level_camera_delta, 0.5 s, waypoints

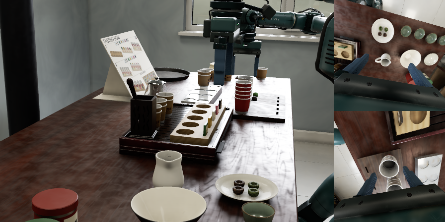R 298 302 1612, 0 100 0, -97 0 26, 73. L 124 175 911, 0 100 0, -26 0 -97, 110. Base. Camera 476, 1 27 96, 100 -2 0

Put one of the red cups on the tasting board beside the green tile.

R501515501500500499500 L499501500 B500500500
